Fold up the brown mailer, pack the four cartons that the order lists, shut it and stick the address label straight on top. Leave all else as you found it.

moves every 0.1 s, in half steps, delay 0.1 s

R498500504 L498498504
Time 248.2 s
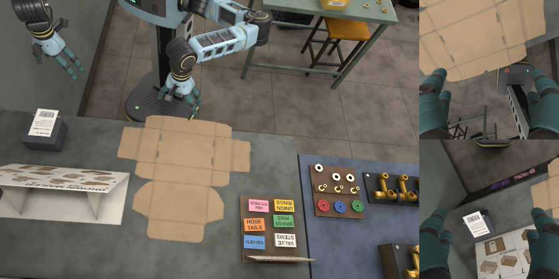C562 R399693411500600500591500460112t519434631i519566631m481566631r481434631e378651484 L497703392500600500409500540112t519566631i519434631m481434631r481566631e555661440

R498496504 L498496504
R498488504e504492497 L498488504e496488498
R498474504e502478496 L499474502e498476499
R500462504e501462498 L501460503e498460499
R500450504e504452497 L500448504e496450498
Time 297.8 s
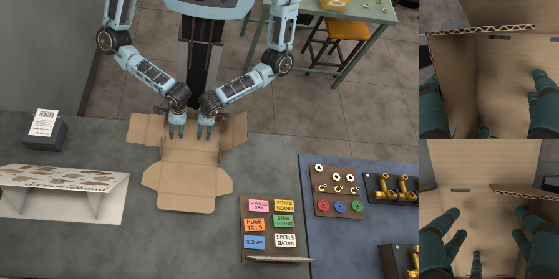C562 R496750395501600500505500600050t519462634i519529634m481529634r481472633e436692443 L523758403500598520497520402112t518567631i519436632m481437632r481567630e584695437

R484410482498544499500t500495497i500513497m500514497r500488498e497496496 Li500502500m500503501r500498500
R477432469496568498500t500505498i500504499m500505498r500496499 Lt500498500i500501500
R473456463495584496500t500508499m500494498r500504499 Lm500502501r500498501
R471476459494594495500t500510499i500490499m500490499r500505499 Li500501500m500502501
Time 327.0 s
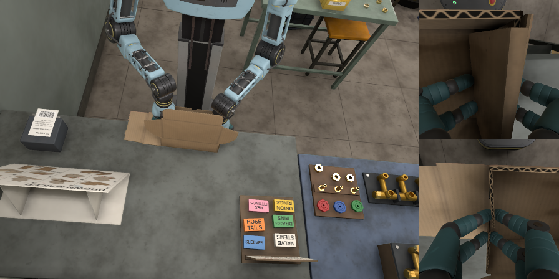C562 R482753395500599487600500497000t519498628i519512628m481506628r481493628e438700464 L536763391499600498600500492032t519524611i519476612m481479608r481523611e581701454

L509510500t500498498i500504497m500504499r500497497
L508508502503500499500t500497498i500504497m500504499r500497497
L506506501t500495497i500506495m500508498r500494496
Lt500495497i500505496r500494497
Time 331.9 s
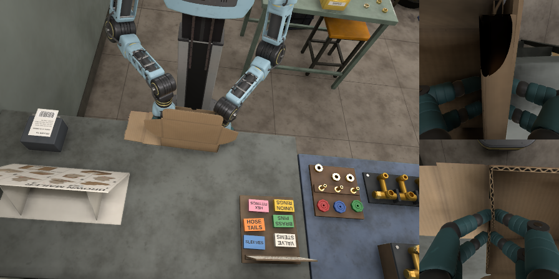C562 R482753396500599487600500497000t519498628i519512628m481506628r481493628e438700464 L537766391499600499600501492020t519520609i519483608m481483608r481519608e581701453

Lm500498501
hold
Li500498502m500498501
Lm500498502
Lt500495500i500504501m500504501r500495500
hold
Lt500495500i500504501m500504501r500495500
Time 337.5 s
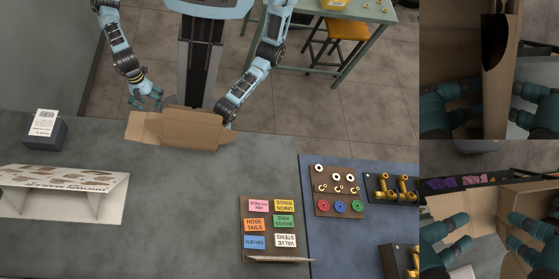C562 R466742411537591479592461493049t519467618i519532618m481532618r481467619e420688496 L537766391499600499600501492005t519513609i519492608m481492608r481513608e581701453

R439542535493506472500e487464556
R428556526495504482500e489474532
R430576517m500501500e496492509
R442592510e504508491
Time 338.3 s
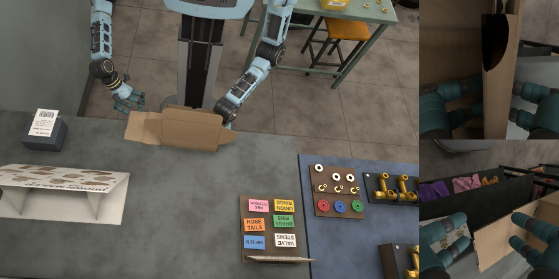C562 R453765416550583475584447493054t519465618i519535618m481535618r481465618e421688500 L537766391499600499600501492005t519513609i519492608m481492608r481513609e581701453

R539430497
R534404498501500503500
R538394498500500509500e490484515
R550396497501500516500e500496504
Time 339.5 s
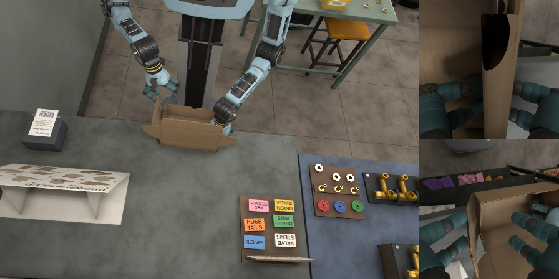C562 R487732414526594477595471491054t519465618i519535618m481535618r481465618e434698488 L537766391499600499600500492005t519513609i519492608m481492608r481513608e581701453

R515496501499498502500
hold
R502500501
hold
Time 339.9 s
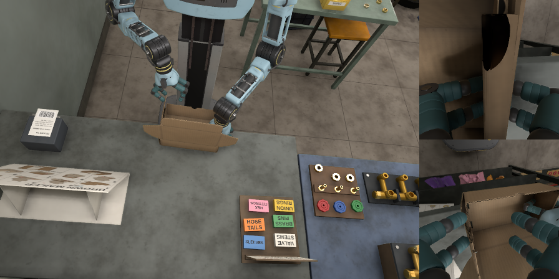C562 R490731413525594477596473492054t519465618i519535618m481535618r481465617e435698487 L537766391500600499600500492005t519513609i519492608m481492608r481513608e581701453

hold
hold
R502502501
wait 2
Rr500499500
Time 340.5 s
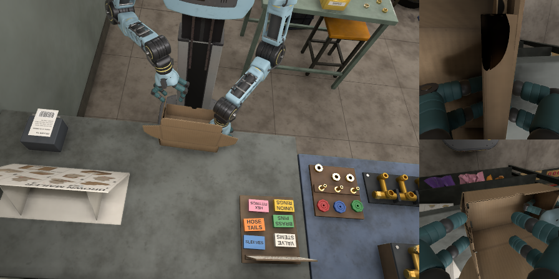C562 R490732413525594477596473492054t519465618i519535618m481535618r481465617e435698487 L537766391500600499600500492005t519513609i519492608m481492608r481513608e581701453

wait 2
R464484487
R426472474
R396472464r500499500e452482495
R387484464497498501500e450476503
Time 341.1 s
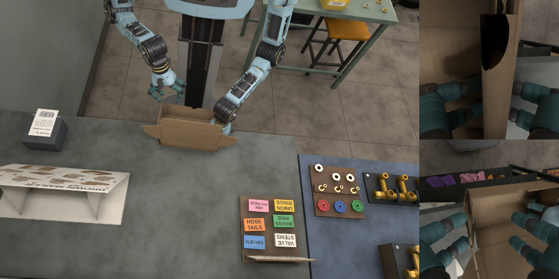C562 R483729411525594477596472492054t519465618i519535618m481535618r481465618e430697486 L537766391500600499600500492005t519513609i519492608m481492608r481513608e581701453

R383506467495498502500e450472516
R383524471491496505500e451468523
R384538474491496505500r500499500
R384542474489496504500r500499500
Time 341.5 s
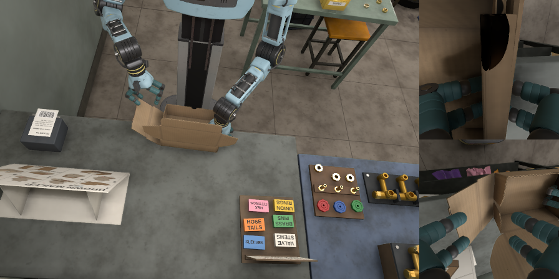C562 R463730405525593474596473495054t519465618i519535618m481535618r481465618e422692489 L537766391500600499600500492005t519513609i519492608m481492608r481513608e581701453

R384544474489496504500r500499500
R389550476489496504500r500499500
R411568482491498505500r500499500e489490508
R437580488r500499500e505502503
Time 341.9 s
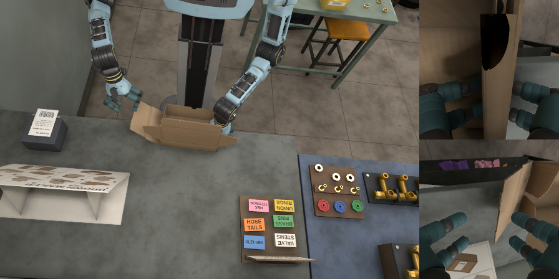C562 R444739400525592470597474499054t519465618i519535618m481535618r481465618e416687492 L537766391500600499600500492005t519513609i519492608m481492608r481513608e581701453

R481562493496500503500r500499500
R518526495r500499500
R546486496r500499500
R562458496r500499500
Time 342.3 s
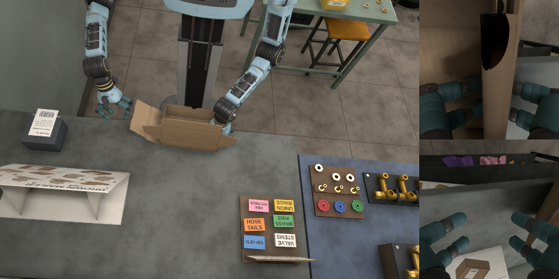C562 R440747398524592468597475500054t519465618i519535618m481535618r481465618e418689491 L537766391500600499600500492005t519513609i519492608m481492608r481513608e581701453

R572448497r500499500
R580450496r500499500
R585456494r500500501e526524477
R588464493i500502500r500500501e533528473
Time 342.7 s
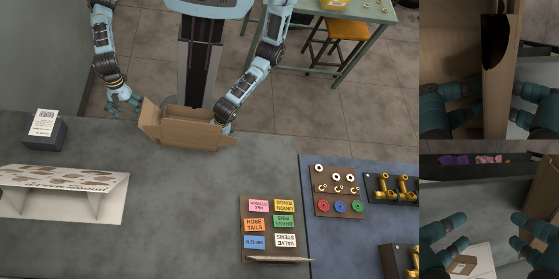C562 R452739397523592468597475499053t519465618i519534618m481535618r481465618e421691488 L537766391500600499600500492004t519513609i519492608m481492608r481513608e581701453

R592472493r500501500e539528470
R592480493r500500499e541528469
R589490494500500504500
R587498495499502506500
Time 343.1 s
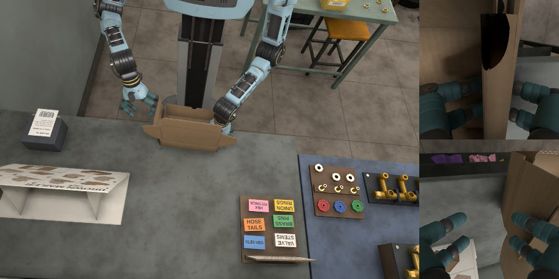C562 R467735396523592468597476499054t519465618i519535618m481535618r481465618e428696483 L537766391500600499600500492004t519513609i519492608m481492608r481513608e581701453

R582512495499502511500
R577526497502504514500
R565542498506504516500i500502501 Li500506494
R552556498512506517500
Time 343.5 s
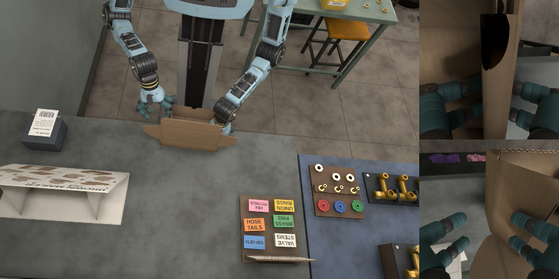C562 R481739395515594469599483497052t519465618i519533617m481535618r481465617e436700477 L537766391500600499600500492004t519513609i519492608m481492608r481513608e581701453

R533568500519506520500
R517570501523506522500i500505502
R507550503516504517500
Ri500504501
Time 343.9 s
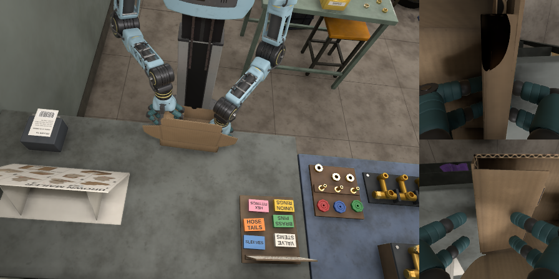C562 R485750395503598480600495492054t519465618i519536618m481535618r481465617e443702471 L537766391500600499600500492005t519513609i519492608m481492608r481513608e581701453

hold
R499504502
hold
hold
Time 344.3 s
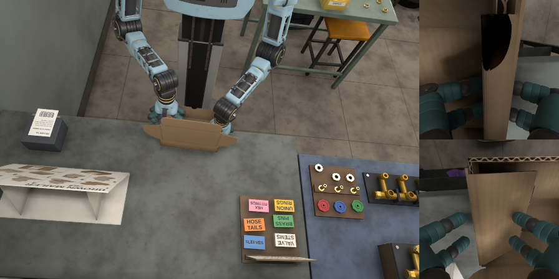C562 R485751395502598481600496492055t519465618i519536618m481535618r481465617e443702470 L537766391500600499600500492005t519513609i519492608m481492608r481513608e581701453

Ri500501500
R500502500502500501500t500506495i500494495m500493495r500507495
R498522499507500503500t500507495i500493495
R497546501515502505500t500506495i500493495m500494495r500506495
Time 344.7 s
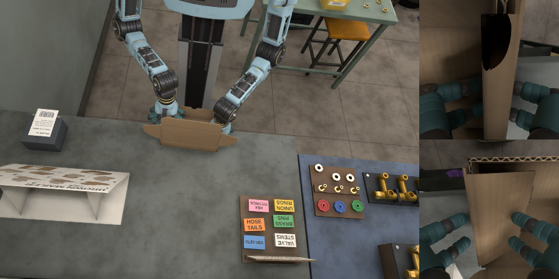C562 R485752395502598482600497492046t518470614i519532616m481530614r481470614e444702470 L537766391500600499600500492005t519513609i519492608m481492608r481513608e581701453

R495552502517502506500t500504497i500495496m500496497r500504497
R495544502516500503500t500503497i500501501m500497497r500503497
R495530502513500502500m500497497
R493522501509500500500t500503498m500497498r500503498
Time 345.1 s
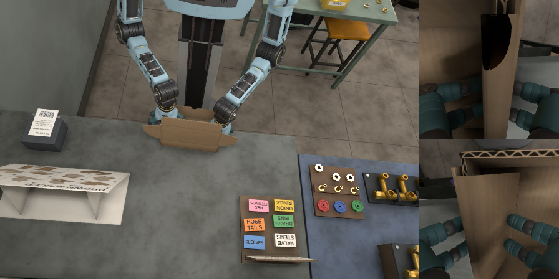C562 R485759395499600492600500491039t519474610i519529613m481526610r481474611e446702466 L537766391500600499600500492005t519513609i519492608m481492608r481513608e581701453

R493518501507500499500t500503499i500502502m500501500r500503499
R495516502507500499500t500504499m500501501r500504499
R495516502506500501500t500505499r500504499
R495516502506500501500t500505499r500506499
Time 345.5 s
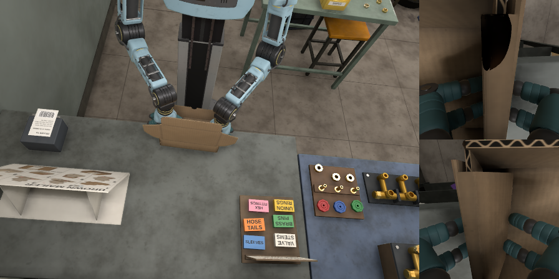C562 R484762396500600496600500491036t519479609i519531615m481525609r481478609e447702464 L537766391500600499600500492005t519513609i519492608m481492608r481513608e581701453

R493514501504500500500t500505500r500505500
R493512501504500500500t500505500r500505500
R492510503504500500500t500505500r500505500
R492510503t500505500r500505500
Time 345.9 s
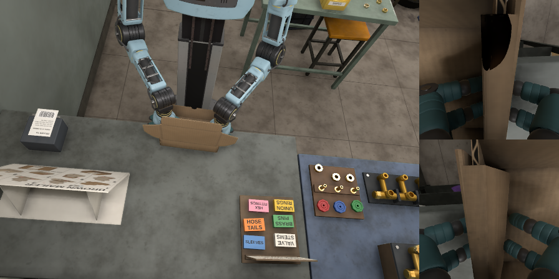C562 R482764396500600499600500491030t519485609i519531615m481525610r481484609e447702463 L537766391500600499600500492005t519513609i519492608m481492608r481513608e581701453

Rt500505500r500505500
R495506502t500499500r500505500
R495506502502500501500r500505500
Rt500502499i500495499m500496498r500502498
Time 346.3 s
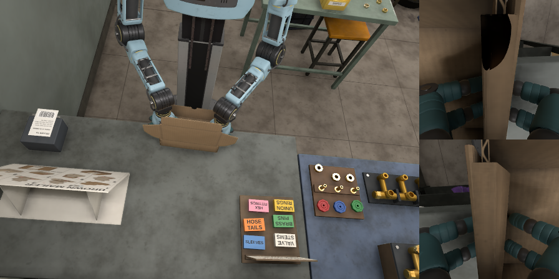C562 R482765396500600500600500492029t519486609i519531615m481526610r481488609e446702463 L537766391500600499600500492005t519513609i519492608m481492608r481513608e581701453

Rt500509495i500484494m500487493r500509492
Rt500512491i500476488m500480487r500515486
Rt500511491i500477487m500478486r500517485
R499500502t500510494i500484489m500482489r500515488
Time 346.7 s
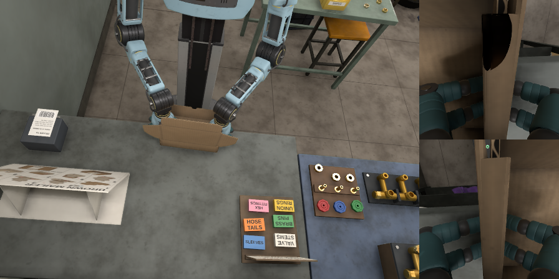C562 R481766396500600500600500491004t519495604i519515608m481515604r481495603e446702463 L537766391500600499600500492005t519513609i519492608m481492608r481513608e581701453

Rt500510496i500491492m500488493r500514492 L501506503
Rt500509497
Rt500509496m500487492
Rr500513490
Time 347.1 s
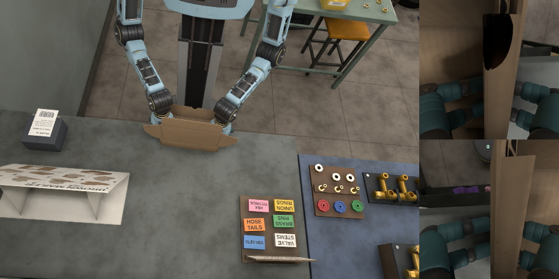C562 R481765396500600500600500492003t519497606i519516609m481516606r481497605e446702463 L538766391500600499600500492005t519513609i519492608m481492608r481513608e581701453

Rt500508494m500486490
hold
R504502500t500504497i500494496m500492495r500508495e511500501
R504510500t500501500i500499500m500499500r500501500
R504516500t500498500i500502500m500502500r500498500
R504524500t500496500i500504499m500503500r500496500
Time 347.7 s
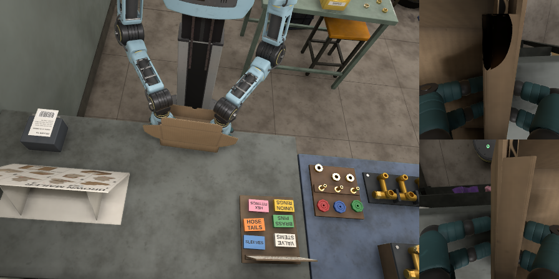C562 R481766396500600500600500492005t519497606i519518610m481517606r481496606e447701464 L538766391500600499600500492005t519513609i519492608m481492608r481513608e581701453

R504526500
R504522500i500504502m500502500
R502520501i500505504
R502520501m500502501r500499500
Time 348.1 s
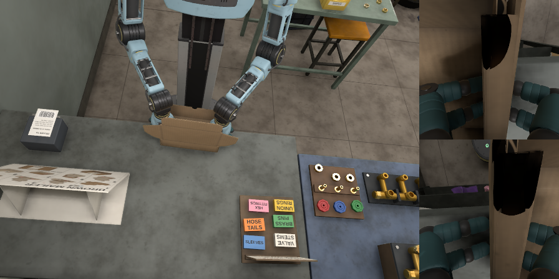C562 R481767396501600500600499492009t519493606i519518606m481519606r481493606e447701463 L538766391500600499600500492005t519513609i519492608m481492608r481513608e581701453

Ri500506505m500502501
Ri500507506
hold
Ri500508507m500502502
Rt500501503i500506505m500499504r500502503
Rt500502504i500504504 Lt500496498i500506496m500506495
Rt500497503i500503503m500498503r500502503
Rm500498503r500498501
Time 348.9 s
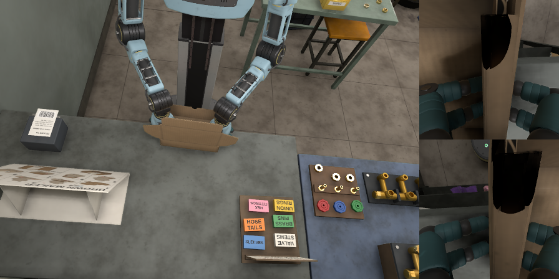C562 R481767396502600499600498492008t519494609i519518606m481518606r481493608e447702464 L538766391500600499600500492005t519513609i519492608m481492608r481513608e581701453

Rm500498503
Rm500498503
R499522502t500502499i500500502m500500502r500503499
Rt500504498i500497500m500498500r500506497
Rt500505496i500494498m500495498r500509494
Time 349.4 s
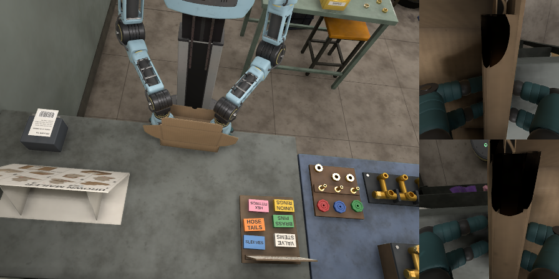C562 R481767396502600499600498492007t519493608i519516606m481516606r481493608e447702464 L538766391500600499600500492005t519513609i519492608m481492608r481513608e581701453

Rt500504497r500507495
Rt500504498m500495499r500507496
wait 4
R501514503
R501506503
R501504503
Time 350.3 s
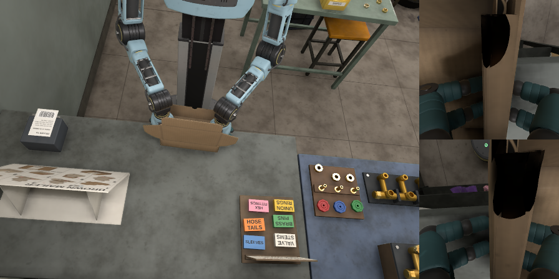C562 R481767396501600499600499491005t519494608i519515606m481515606r481495608e447702464 L538766391500600499600500492004t519513609i519492608m481492608r481513608e581701453

hold
Rr500506495
hold
Rm500495498
Ri500495498
L498504499
R502502501 L495502497
R503502499 L494502495
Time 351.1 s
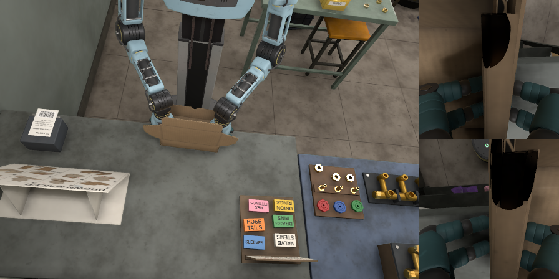C562 R481767396501600500600499491005t519494608i519515607m481515606r481495609e447702464 L538766391500600499600500492004t519513609i519492608m481492608r481513608e581701453

R502500492 L494502490
R504500482 L495502482
R507502468501498503500 L497502470
R506502454501496503500 L498502457500498500500
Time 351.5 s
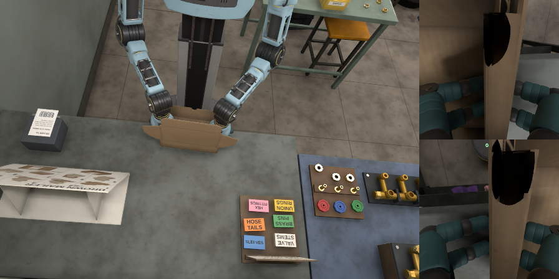C562 R481767393501600500600499491005t519494608i519515607m481515607r481494609e448701461 L537766388500600500600500492004t519513609i519492608m481492608r481513608e580700451

R508502442 L500502445500496500500
R508502431499494502500 L501502436
R508502426 L502502430501494498500
R508502428501494503500 L502502435
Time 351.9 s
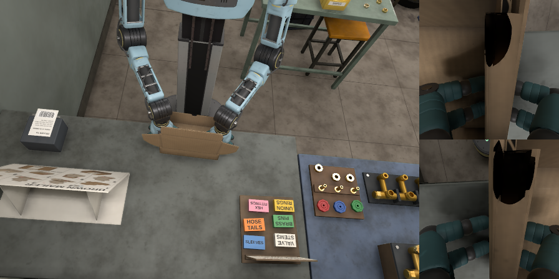C562 R481767384501600500600499493005t519494608i519515607m481515607r481494609e451699452 L538766380500600500600500494004t519513609i519492608m481492608r481513608e577698443

R509500434501494503500 L501502443500496500500
R509500444 L502502454500496500500
R508500460 L500502467
R506500474 L499502479
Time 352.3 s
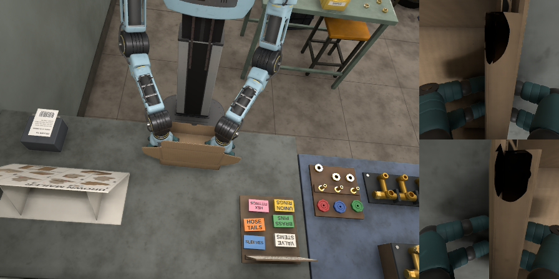C562 R482767372501600500600499496005t519494608i519515607m481515607r481494609e454695442 L539766370500600500600500496004t519513609i519492608m481492608r481513608e574695436

hold
R504502495
hold
hold
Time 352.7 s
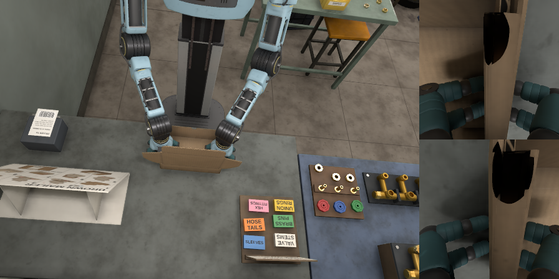C562 R482767371501600500600499496005t519494608i519515607m481515607r481494609e455694440 L539766369500600500600500497004t519513609i519492608m481492608r481513608e573694435

hold
Rt500502498i500497498m500498498r500504497 Lt500497498i500503498m500503497r500496498
Rt500501500i500499500m500499500r500501500 Lt500499500i500501500m500501500r500499500
Rt500498500i500502500m500502500r500498500 Lt500502500i500498500m500498500r500502500
Rt500496500i500504500m500504500r500496500 Lt500504500i500496500m500496500r500504500
Rt500487500i500509502m500509502r500487500 Lt500509499i500487499m500487499r500509499
Rt500482502i500519510m500519510r500479501 Lt500514501i500479501m500483501r500514502
Ri500521511m500521511r500484501 Lt500509501i500485502m500486502r500510502
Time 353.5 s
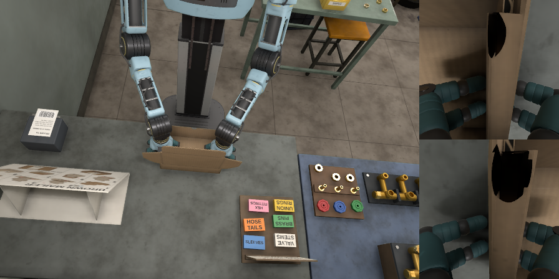C562 R482766371501600500600499496019t519485609i519520607m481520607r481486610e455694440 L538766369499600499600501497020t519520609i519485608m481484609r481520609e573694435

Ri500522511m500522511r500491501 Lt500504501i500491502r500505501
R504510502i500522509m500522509 Li500495502m500495502
Ri500521507m500520507 Li500495502m500496502
R501508503m500518505 L500494500m500496502
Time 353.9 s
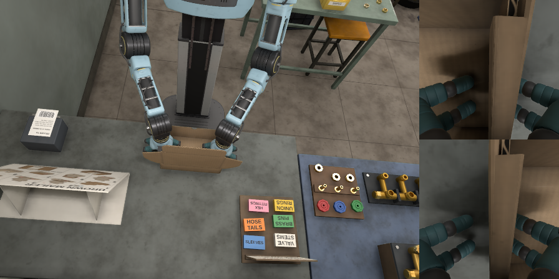C562 R483764370502600499600498496042t519474611i519533616m481533616r481474611e455694440 L538766369499600500600501497035t519526610i519475609m481475609r481526610e573694435

R498490504i500516504m500516504 L501474498i500495502
R499470502 L501454498i500495502m500496502
R501450503i500510501m500510501 L500438500i500499500m500499500
R503434504i500496496m500497497 L500432504m500500499
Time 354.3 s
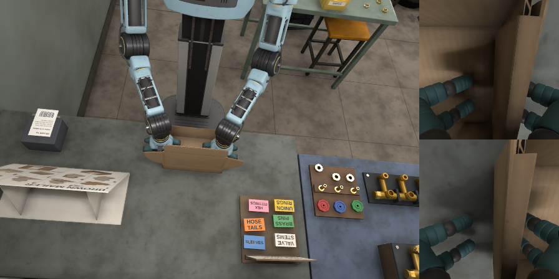C562 R483762370501600500600499496053t519474611i519543622m481543622r481474611e454695441 L538762368500600500600500497037t519526610i519473611m481473611r481526610e575694435

R501430507i500486491m500487491 L499430506i500501499m500501499
R503432504i500485490m500485490 L497434505e497498496
R506438501 L492438503
R519450498m500495496 L479450501
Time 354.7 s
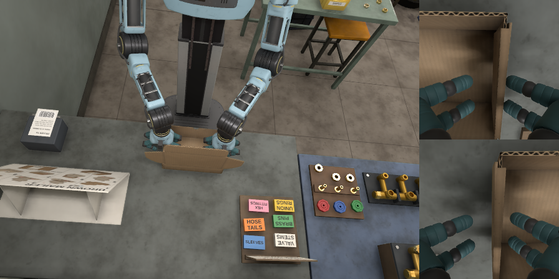C562 R483749371500600500600500496038t519474611i519528613m481529613r481474611e453694441 L538749369500600500600500497036t519526610i519474611m481474611r481526610e576694436

R538470500i500498498m500498498 L462470502
R544486501 L456488504
R532496502 L468496502
R517498501500498500500
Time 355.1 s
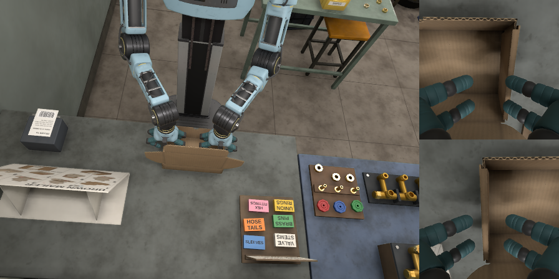C562 R489745370500600500600500496036t519474611i519526611m481527611r481474611e456694439 L532745369500600500600500497036t519526610i519474610m481474611r481526610e572693434

hold
hold
hold
hold
hold
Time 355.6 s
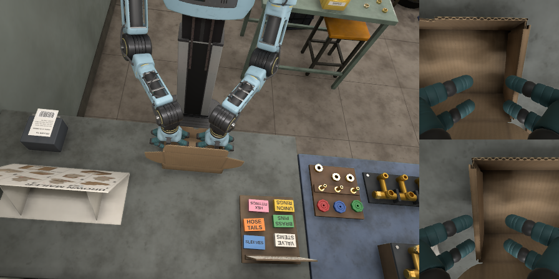C562 R490745370500600500600500497036t519474611i519526611m481527611r481474611e456693439 L531745369500600500600500497036t519526610i519474610m481474611r481526610e571693434

L503500504
R498498504
L503500504
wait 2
R507504503 L507504503
R514510504500502500500 L516510503
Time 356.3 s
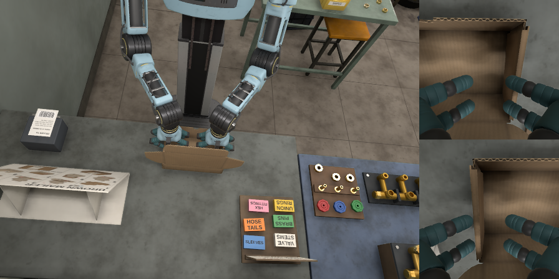C562 R490745370500600500600500497036t519474611i519526611m481527611r481474611e456694439 L532745369500600500600500497036t519526610i519474610m481474611r481526610e572694434

R518514504 L518514504
R515516505 L516516503
R510518502 L510518502
R503520504 L504520502
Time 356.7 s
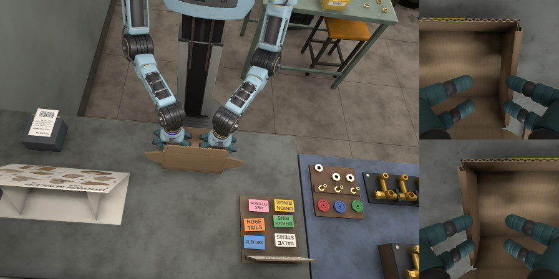C562 R493748371500600500600500496036t519474610i519526611m481527611r481474610e458693439 L535748369500600500600500497035t519525610i519474610m481474611r481525610e573694435

R499518502 L501518503t500501501r500501501
R499516502t500499501
R499514502t500498502
R499510502r500497503 L502508501t500503503r500503503
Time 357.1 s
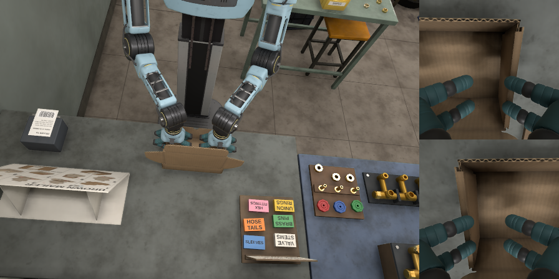C562 R493749371499600500600501496035t519475609i519526611m481527611r481475609e458693439 L534749369501600499600499496035t519525609i519474610m481474611r481525609e573694435

R499500502t500497503 L502500501
R499486502 L502486501
R495464502t500497503r500497503 L506464501t500504503r500504503
R488442503t500497502r500497502 L513442502
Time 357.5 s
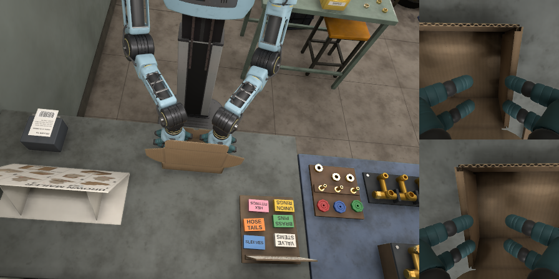C562 R492745370499600500600501496038t519473612i519526611m481527611r481473612e458693439 L535745369500600500600500497038t519528612i519474610m481474611r481527612e574694435

R485428504t500499500r500499500 L516428503t500501500r500501500
R484428506t500501499r500501499e494498495 L516428503t500499499r500499499
R488448503e500498496 L512450503
Rt500501499e502498496 L506474501t500499499r500499499
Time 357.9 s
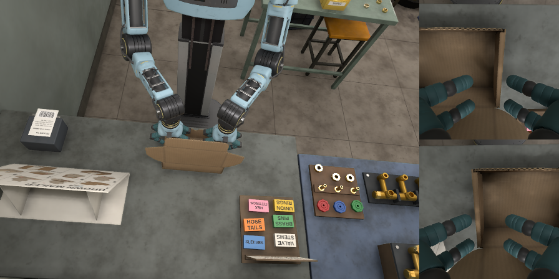C562 R490735371500600500600500496037t519473611i519526611m481527611r481473611e456694439 L537735369500600499600500497037t519527611i519474610m481474611r481527611e576694434

hold
hold
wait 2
Lt500501502i500498502m500498502r500502502
Lt500510512i500490512m500490512r500510512
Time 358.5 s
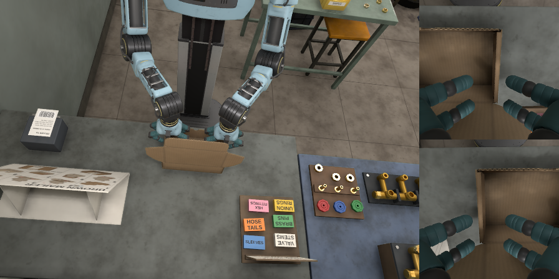C562 R490734371500600500600500496037t519473611i519526611m481526611r481473611e456693438 L538734369500600500600500497037t518527611i519473611m481473611r481527611e576694434

Lt500523518i500475519m500475519r500524519
L499498502t500531516i500467517m500467517r500533517
Lt500525509i500472510m500472510r500528510
Li500485503m500485503r500515503
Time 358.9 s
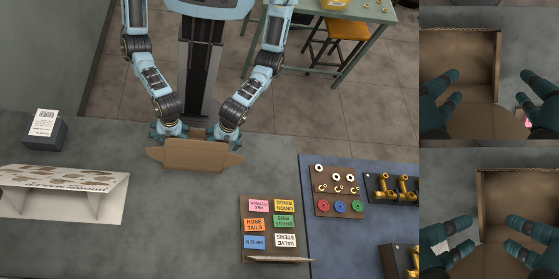C562 R490734371500600500600500496037t519473611i519526611m481526611r481473611e456693438 L538734369500600500600500497105t519561632i519439631m481439631r481561632e576693434

Lt500507500i500492500m500492500r500508500
Lt500504499
hold
Rt500498502i500502502m500502502r500499502
Rt500490511i500510511m500510511r500490511
